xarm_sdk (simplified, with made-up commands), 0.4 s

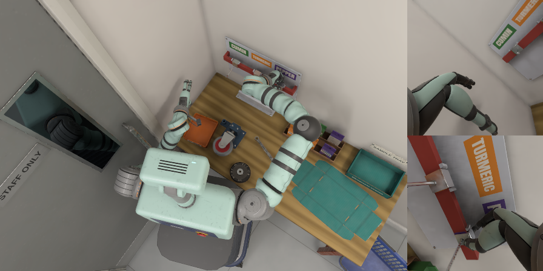R 588 -236 1136, 3 -47 -88, 94 -30 19, 9, tips 13 24 104, 13 54 106, 6 38 53. L 490 149 1123, 64 9 -76, -76 -11 -65, 81, tips 13 10 103, 18 -89 104, 3 -90 105. Base. Camera -110 -254 2406, 30 21 -93, 23 -96 -15
right.set_servo_cartesian([588.1, -236.1, 1135.7, 167.6, 25.3, 67.0])
right.set_gripper_position(93)
right.move_thumb(12.9, 24.3, 104.4)
right.move_index(12.9, 53.8, 105.9)
right.move_middle(5.7, 37.6, 52.6)
left.set_servo_cartesian([490.4, 149.3, 1122.6, -139.7, -0.1, -82.0])
left.set_gripper_position(850)
left.move_thumb(12.7, 10.3, 103.3)
left.move_index(17.8, -89.1, 104.2)
left.move_middle(3.4, -89.6, 105.2)
base.move(0.0, 0.0, 0.0)

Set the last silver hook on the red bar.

right.set_servo_cartesian([558.5, -245.0, 1154.6, 170.3, 22.6, 73.4])
right.set_gripper_position(149)
right.move_thumb(12.7, 20.1, 104.4)
right.move_index(13.3, 57.9, 105.5)
right.move_middle(5.7, 37.2, 53.0)
left.set_servo_cartesian([490.4, 149.4, 1122.8, -139.6, -0.1, -82.0])
left.move_index(17.8, -89.0, 104.3)
left.move_middle(3.4, -89.5, 105.3)
base.move(-0.2, -0.1, 0.0)
